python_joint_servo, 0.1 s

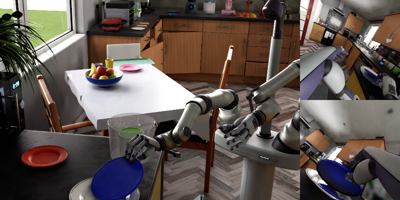R joints -13 75 35 20 -33 -42, 904 -125 95, 90 -7 -43, 43 2 90, 0, tips 17 44 136, 23 62 138, 5 60 137, -12 58 133. L joints -19 24 105 32 -26 21, 649 105 183, 61 -68 -41, -78 -61 -15, 106, tips 17 32 124, 31 -134 125, 5 -135 125, -20 -134 121. Camera 1935 789 846, -73 -59 -35, -63 77 1
right.servo_j([-0.220, 1.301, 0.612, 0.342, -0.571, -0.737])
right.gripper.move(0.000)
right.move_thumb(0.017, 0.044, 0.136)
right.move_index(0.023, 0.062, 0.138)
right.move_middle(0.005, 0.060, 0.137)
right.move_ring(-0.012, 0.058, 0.133)
left.servo_j([-0.329, 0.421, 1.830, 0.566, -0.449, 0.374])
left.gripper.move(0.106)
left.move_thumb(0.017, 0.032, 0.124)
left.move_index(0.031, -0.134, 0.125)
left.move_middle(0.005, -0.135, 0.125)
left.move_ring(-0.020, -0.134, 0.121)

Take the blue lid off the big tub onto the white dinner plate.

right.servo_j([-0.212, 1.336, 0.517, 0.492, -0.480, -0.853])
right.gripper.move(0.003)
right.move_thumb(0.017, 0.042, 0.135)
right.move_index(0.023, 0.064, 0.137)
right.move_middle(0.005, 0.062, 0.137)
right.move_ring(-0.012, 0.060, 0.133)
left.move_index(0.030, -0.133, 0.124)
left.move_ring(-0.019, -0.135, 0.121)
